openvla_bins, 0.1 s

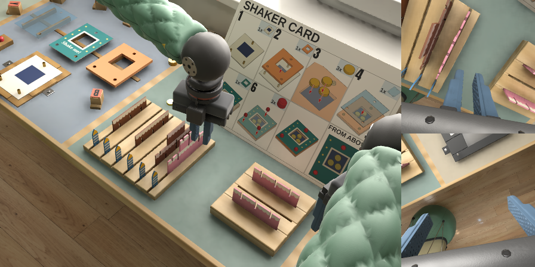R 207 164 710, -5 68 73, 61 60 -52, 110. L 1 5 1070, -4 68 73, 92 32 -24, 15. Camera 903, 5 -68 -73

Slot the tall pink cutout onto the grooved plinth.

128 128 128 128 128 128 255 121 126 130 127 136 137 35
